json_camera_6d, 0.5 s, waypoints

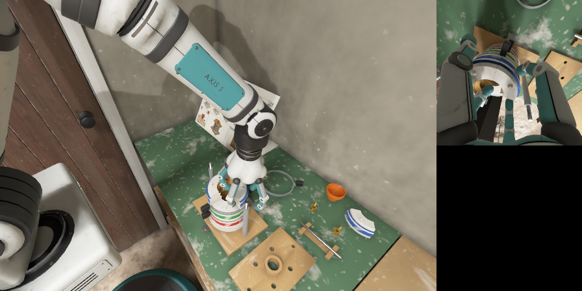R 68 128 599, -3 74 67, 4 67 -74, 122, tips 0 -93 146, 33 -11 147, 38 52 147, -29 40 146, -39 -13 147. Base. Camera 645, -6 -75 -66
{"arm": {"position": [0.068, 0.128, 0.599], "rotation": [0.999, -0.005, 0.052, 0.041, 0.674, -0.737], "gripper": 0.122, "thumb": [0.000, -0.093, 0.146], "index": [0.033, -0.011, 0.147], "middle": [0.038, 0.052, 0.147], "ring": [-0.029, 0.040, 0.146], "little": [-0.039, -0.013, 0.147]}, "base": [0.000, 0.000, 0.000]}

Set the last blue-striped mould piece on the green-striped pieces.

{"arm": {"position": [0.141, 0.085, 0.551], "rotation": [0.998, -0.062, 0.034, 0.067, 0.675, -0.735], "gripper": 0.121, "thumb": [0.000, -0.092, 0.145], "index": [0.033, -0.011, 0.146], "middle": [0.038, 0.052, 0.147], "ring": [-0.029, 0.040, 0.146], "little": [-0.039, -0.013, 0.147]}, "base": [0.000, 0.000, 0.000]}
